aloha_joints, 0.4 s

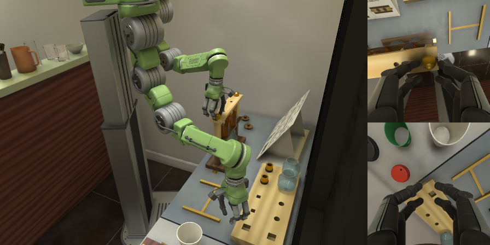R joints 46 -1 31 67 140 118 -25, 369 -502 131, 0 0 -100, -48 88 0, 24, tips 19 -20 146, 18 20 147, -18 20 146, -18 -20 147. L joints -45 -32 86 54 123 145 -138, 328 -56 276, -6 4 -100, -59 -81 0, 34, tips 18 25 147, 18 -25 147, -18 -22 146, -18 22 146. Torso joints 830. Base. Camera 277 -1140 878, -7 86 -51, 100 5 -6
[-0.786, -0.561, 1.501, 0.934, 2.149, 2.530, -2.414, 0.27, 0.018, 0.025, 0.147, 0.018, -0.025, 0.147, -0.018, -0.022, 0.146, -0.018, 0.022, 0.146, 0.810, -0.024, 0.537, 1.166, 2.445, 2.061, -0.434, 0.19, 0.019, -0.020, 0.146, 0.018, 0.020, 0.147, -0.018, 0.020, 0.146, -0.018, -0.020, 0.147, 0.830, 0.000, 0.000, 0.000]

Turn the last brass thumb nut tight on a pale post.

[-0.786, -0.501, 1.389, 1.048, 2.126, 2.617, -1.754, 0.27, 0.018, 0.025, 0.147, 0.018, -0.025, 0.147, -0.018, -0.025, 0.146, -0.018, 0.024, 0.147, 0.810, -0.027, 0.544, 1.169, 2.439, 2.070, -0.439, 0.19, 0.018, -0.020, 0.146, 0.018, 0.020, 0.147, -0.018, 0.020, 0.146, -0.018, -0.020, 0.147, 0.828, 0.000, 0.000, 0.000]
